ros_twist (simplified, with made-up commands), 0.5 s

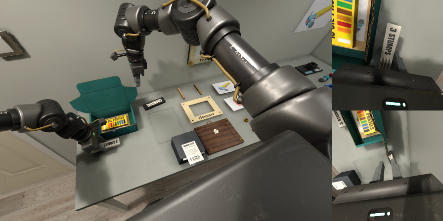R 669 -144 208, 1 10 -100, 99 -12 0, 20. L 515 103 32, -3 -26 -97, -99 11 0, 33. Base. Head -26 52. Camera 119 -33 671, 56 -27 -78, -44 -90 0

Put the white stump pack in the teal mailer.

right_twist: {linear: {x: 0.000, y: 0.000, z: 0.000}, angular: {x: 0.00, y: 0.00, z: 0.00}}
right_gripper: {position: 0.020}
left_twist: {linear: {x: 0.002, y: -0.035, z: 0.128}, angular: {x: -0.01, y: 0.07, z: -0.03}}
left_gripper: {position: 0.030}
cmd_vel: {linear: {x: 0.000, y: 0.000}, angular: {z: 0.000}}
head: {pan: 0.00, tilt: 0.00}
